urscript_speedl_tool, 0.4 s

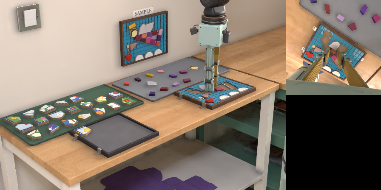R 246 682 1692, 0 100 0, 40 0 92, 34. Camera 723, -1 39 92, 100 2 0

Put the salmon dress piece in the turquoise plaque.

speedl(in_tool([0.000, 0.000, 0.000, 0.00, 0.00, 0.00]), a=5)
rq_move(183)
